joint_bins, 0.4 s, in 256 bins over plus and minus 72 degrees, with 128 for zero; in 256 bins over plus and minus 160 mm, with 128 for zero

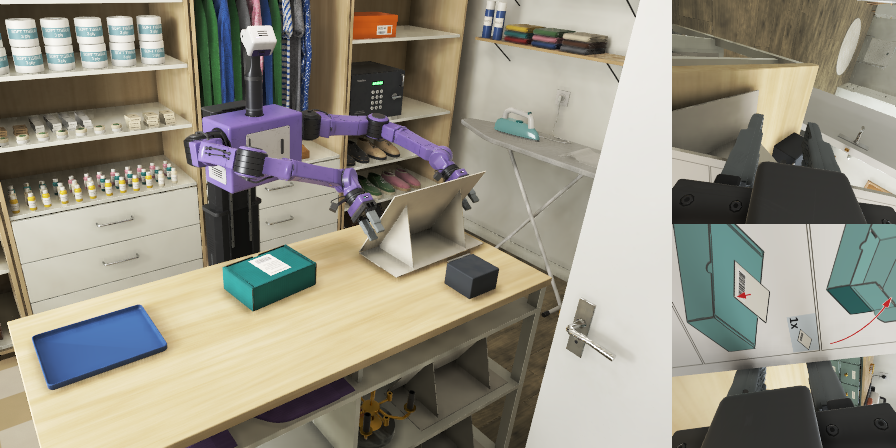R joints 99 7 70 85 -109 -89 38, 641 20 133, 80 -14 -58, 57 -9 82, 41. L joints 84 67 89 74 85 32 -102, 710 464 132, 81 -13 -58, 57 -9 82, 40. Torso joints 743. Base. Camera 1644 -1208 923, -62 65 -44, 71 71 4

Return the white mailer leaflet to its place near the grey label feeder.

126 127 128 127 127 128 128 109 127 127 128 127 129 126 128 109 128 128 128 128
